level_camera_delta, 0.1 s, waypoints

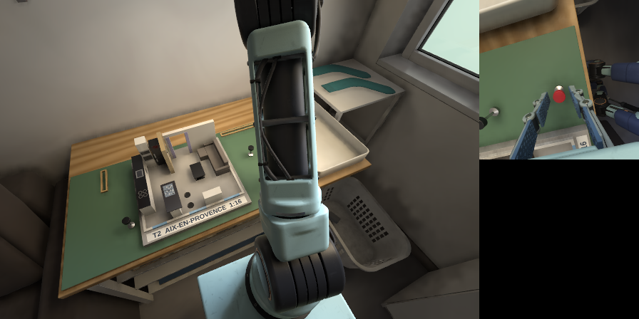R 132 668 445, 0 100 0, 41 0 -91, 45. Base. Camera 730, 0 78 63, 100 0 0

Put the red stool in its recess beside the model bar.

R500499500499500501458 B500500500
